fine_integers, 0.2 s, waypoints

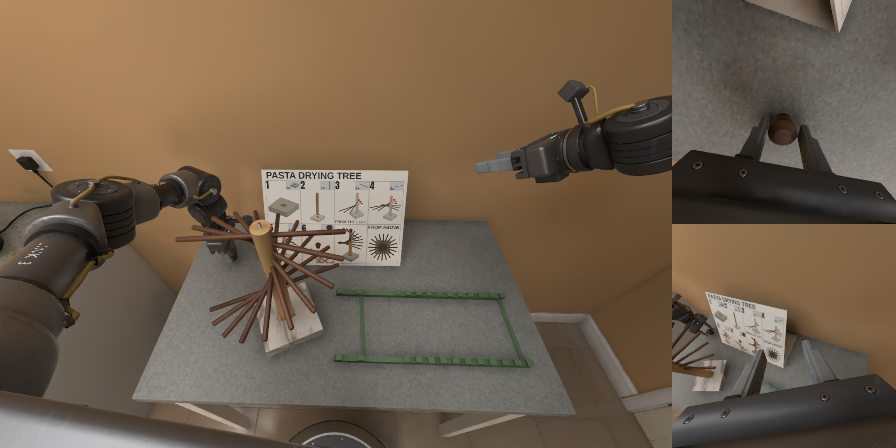R 610 -231 427, 59 49 -64, 64 -77 0, 51. L 592 416 27, 0 0 -100, -98 -18 0, 41. Base. Head 8 48. Camera 128 11 743, 66 9 -74, 14 -99 0
61028,-23146,42717,-24581,-8879,-11451,5060,59205,41573,2748,-24069,20166,-73,4074,0,0,0,1381,8397

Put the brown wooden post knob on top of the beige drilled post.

61023,-23136,42717,-24581,-8882,-11459,5060,59198,41598,2754,-24062,20156,-71,74,-7,0,3,1374,8398
